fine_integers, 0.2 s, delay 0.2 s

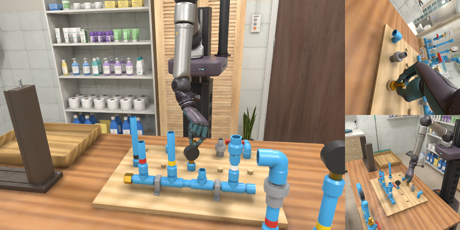R 532 165 808, 33 -12 -94, 33 94 0, 7, tips 15 32 124, 24 54 126, 6 53 125, -9 40 60, -21 39 54. Base. Camera 1358 402 1243, -87 -35 -35, -36 93 -3
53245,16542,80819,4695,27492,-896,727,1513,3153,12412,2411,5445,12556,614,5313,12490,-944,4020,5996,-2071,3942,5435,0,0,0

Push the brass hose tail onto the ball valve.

53329,16530,82842,4693,27491,-901,0,1612,4448,12014,2206,4690,12257,564,4838,12246,-1038,4114,5667,-2092,4060,5124,-9,3,0
